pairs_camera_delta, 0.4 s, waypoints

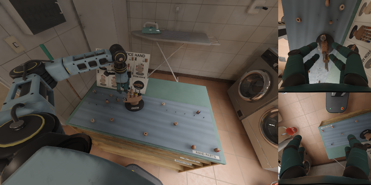R 346 75 167, 0 66 75, -88 -36 31, 112, tips 19 -66 131, 19 66 131, -19 66 131, -19 -66 131. L -90 -24 613, 1 65 76, 4 -76 65, 35, tips 19 25 131, 19 -26 131, -19 -22 133, -19 20 132. Base. Head 29 49. Camera 631, 0 -66 -75

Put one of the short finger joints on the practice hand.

R: position x=+0 y=+0 z=+0 rotation rx=+0.1 ry=+0.0 rz=+0.0 | L: position x=-21 y=+3 z=-32 rotation rx=-0.5 ry=+3.3 rz=+4.7 grip=-2 thumb thumb_x=+0 thumb_y=-1 thumb_z=+0 index index_x=+0 index_y=+1 index_z=+0 middle middle_x=+0 middle_y=-3 middle_z=-1 ring ring_x=+0 ring_y=+5 ring_z=-1 | base forward=+0 left=+0 turn_left=+0.0
